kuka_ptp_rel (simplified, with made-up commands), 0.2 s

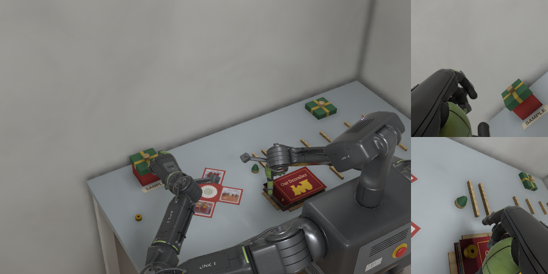R joints 62 17 -73 102 28 -115 103, 485 -64 856, -1 0 -100, 79 -61 -1, 72, tips 15 -12 123, 15 106 124, 6 43 77, -10 41 66, -21 39 60. L joints 51 67 -52 119 18 -51 56, 570 294 992, 58 7 -81, -81 12 -57, 24, tips 16 -20 107, 16 -74 108, 6 -43 74, -10 -40 66, -22 -40 59. Torso joints 380. Base. Camera -649 836 2250, 66 -38 -64, -50 -87 0

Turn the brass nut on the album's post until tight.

R: GRIP(69.4)
R: SET_thumb({thumb_x -0.1, thumb_y 2.5, thumb_z 0.8})
R: SET_index({index_x 0.8, index_y -0.7, index_z 1.2})
L: GRIP(24.1)
